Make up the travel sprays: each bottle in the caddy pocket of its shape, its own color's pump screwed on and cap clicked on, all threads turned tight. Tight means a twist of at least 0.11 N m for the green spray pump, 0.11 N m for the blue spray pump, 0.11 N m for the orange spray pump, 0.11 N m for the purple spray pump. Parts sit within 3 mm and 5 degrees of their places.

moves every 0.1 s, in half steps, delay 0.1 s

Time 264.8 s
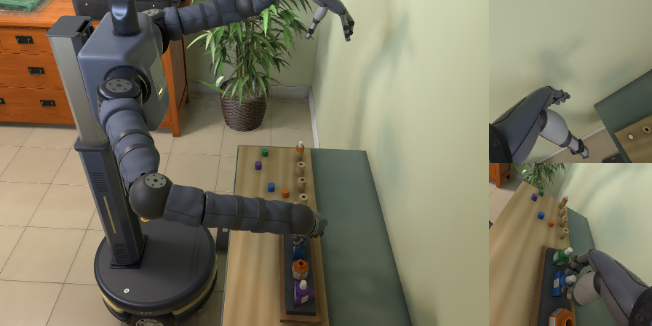C541 R540718422499600500562501579020t515529624i523565625m506563625r490540559l479540554e451649395 L565632544500600500400500503096t515512623i521394624m504394625r487393622l472396602e507631600

R498500500500570500500t501515496m500492497r500501498
R498500500500566500500t501514496i499494499l500501499
R498500500500564500500t501513496r500501499l500501499
R498500500500562500500t501512497i499495499m500493497r500501499
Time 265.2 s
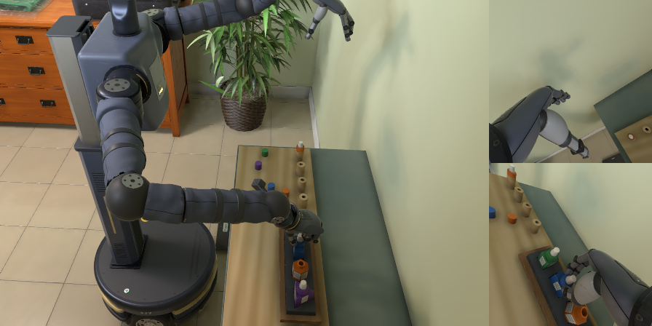C541 R540718422499600500593500536020t515529624i523565625m506564625r490541557l478541552e444648393 L565632544500600500400500503096t515512623i521394624m504394625r487393622l472396602e507631601

R498500502500564502500t501511497l500501499
R500500502500566502500i500496499r499501499
R500502500498568500500t501510497m500494498
R500502500498578500500
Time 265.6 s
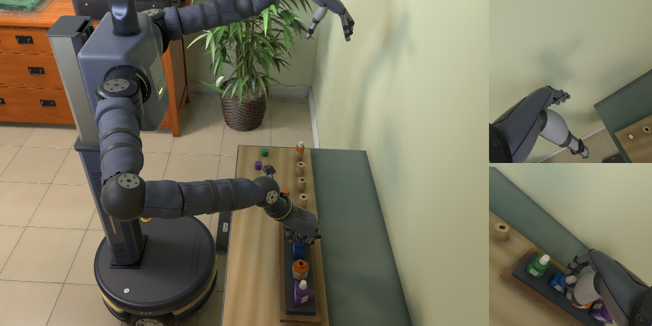C541 R540718422499600501600501495020t515529624i524565625m506564625r490542556l478542551e444648393 L565632544500600500400500503096t515512623i521394624m504394625r487393622l472396602e507631601

R500500500500586500500e550498514
R500500502500590500500t502510497
R500500500498590502500
R500502500498590502500t502512497i499496499
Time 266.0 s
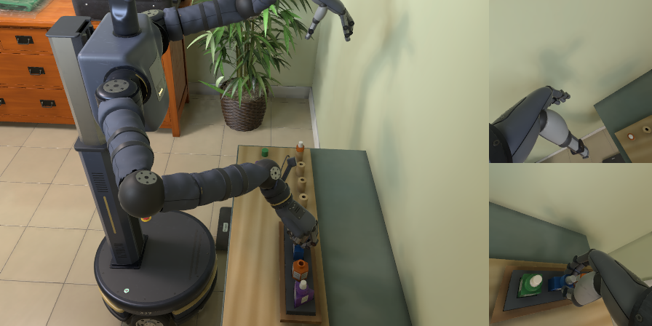C541 R540718422500600501573500431020t515529624i524564625m506564625r489543556l478542551e458649397 L565632544500600500400500503096t515512623i521394624m504394625r487393622l472396602e507631600

R500500502500590502500i499495499m499493498
R500500502500590502500t501513497e573508543
R500500502500590502500m500493497
R498502502500590502500t501512497m500493497e563508546
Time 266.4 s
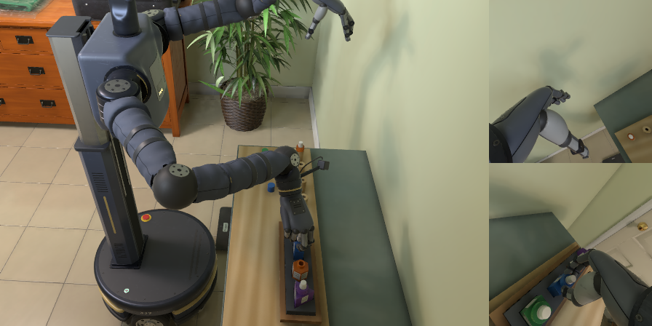C541 R540718422501600501513500401020t516529624i524565625m506564626r489543556l478542551e472651406 L565632544500600500400500503096t515512623i521394624m504394625r487393622l472396602e507631601

R498500502501590504500t501510497i499496498m500494497
R500498500500588502500t501509498i499497499m500495499
R500502500500584502500t501507498i499498499m500496498e544508542
R500502502500570502500e534492535
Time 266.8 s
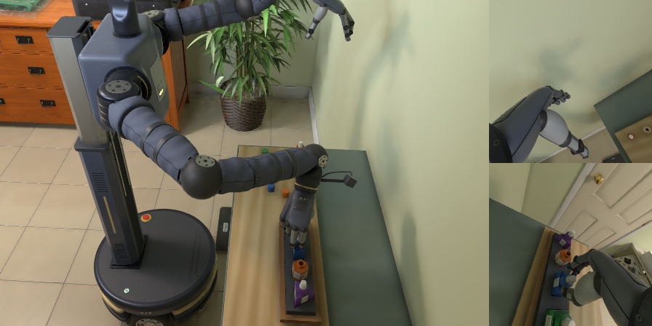C541 R540719422500600501448500415020t516529624i524565625m506564625r489543556l478542551e483653415 L565632544500600500400500503096t515512623i521394624m504394625r487393622l472396602e507631600

R500500502500552500500t501505499i500498500m500497499e524484525
R500500500500532500500t500501500i500499500m500499500
R500498500500514500500t500499500i500501500m500501500e510492508
Rt500498500i500502500m500502500
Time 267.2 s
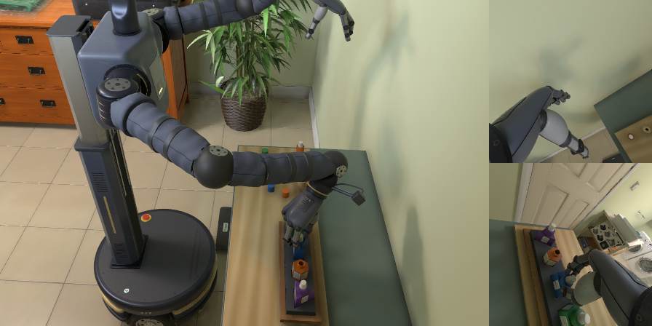C541 R540719423499600501422500437022t516528624i524565625m506564625r489543556l478542551e487651419 L565632544500600500400500503096t515512623i521394624m504394625r487393622l472396602e507631601

Rt500497500i500504500m500503500
Rt500496500i500504500m500504500
Rm500505500r500499502l500499501
Ri500501500r500499504l501498504
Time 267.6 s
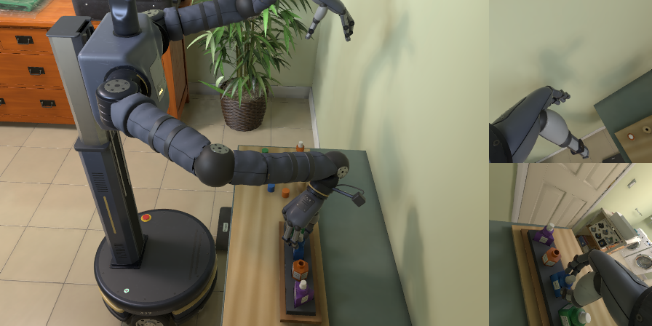C541 R540718423499600501422500438030t516524624i524570625m506568625r489543556l478542551e487650419 L565632544500600500400500503096t515512623i521394624m504394625r487393622l472396602e507631600

R500500500500496500500l501497504
R500502498498480498500r500499506l501499505
R502502498498462498500i500501500r500500504
R500500500500438500500r500500503l500500503
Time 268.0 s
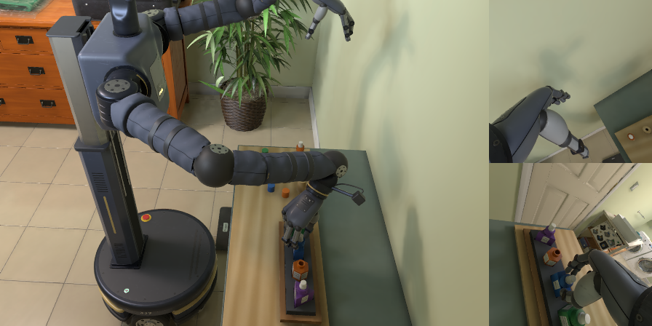C541 R540719422500600500429500430032t516523624i524570625m506571625r490541562l478539556e485650418 L565632544500600500400500503096t515512623i521394624m504394625r487393622l472396602e507631600

R500498500500420500500t499500500r500500502e470478468
R498498500500412500500r500500502l500500502
R498500500500412500500
R498500500500412500500r500500501l501500501
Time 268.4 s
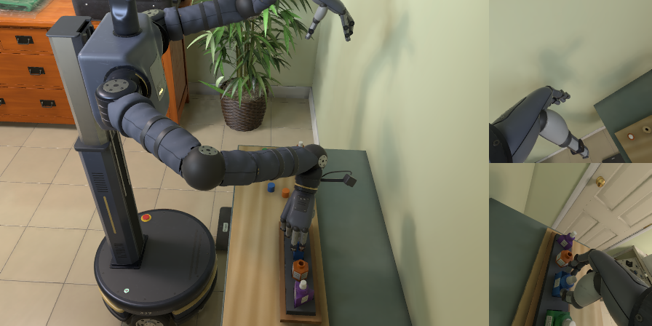C541 R540719422500600500482500402033t515523624i524571625m506571625r490541565l478539559e477646409 L565632544500600500400500503096t515512623i521394624m504394625r487393622l472396602e507631600

R500500500500412500500r500499501e442486457
R500500500500412500500
R498500500500412500500
R498500498500412500500
